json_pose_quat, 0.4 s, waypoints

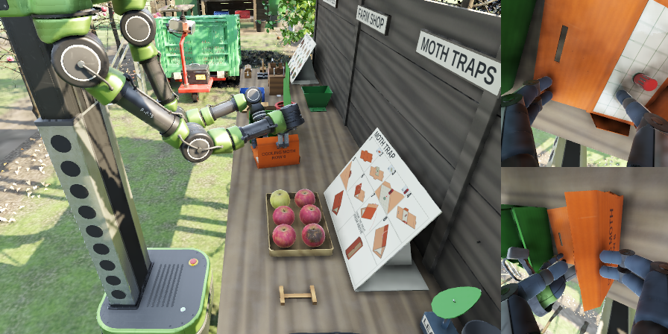R 579 189 106, -8 42 -90, 17 -89 -43, 41, tips 0 -31 130, 12 28 129, -12 27 129. L 509 260 18, 1 0 -100, 45 -89 0, 95, tips 0 57 146, 12 -55 147, -12 -56 147. Base. Camera 509 -1011 732, -4 85 -53, 100 2 -3
{"right": {"position": [0.579, 0.189, 0.106], "rotation": [0.220, -0.971, -0.092, 0.021], "gripper": 0.041, "thumb": [0.000, -0.031, 0.130], "index": [0.012, 0.028, 0.129], "middle": [-0.012, 0.027, 0.129]}, "left": {"position": [0.509, 0.260, 0.018], "rotation": [0.001, 0.973, 0.232, 0.005], "gripper": 0.095, "thumb": [0.000, 0.057, 0.146], "index": [0.012, -0.055, 0.147], "middle": [-0.012, -0.056, 0.147]}, "base": [0.000, 0.000, 0.000]}

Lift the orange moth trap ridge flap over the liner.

{"right": {"position": [0.585, 0.159, 0.094], "rotation": [0.147, -0.985, -0.094, 0.014], "gripper": 0.045, "thumb": [0.000, -0.032, 0.129], "index": [0.012, 0.031, 0.131], "middle": [-0.012, 0.031, 0.131]}, "left": {"position": [0.507, 0.259, 0.005], "rotation": [0.007, 0.973, 0.232, 0.002], "thumb": [0.000, 0.057, 0.145], "index": [0.012, -0.056, 0.147], "middle": [-0.012, -0.053, 0.148]}}
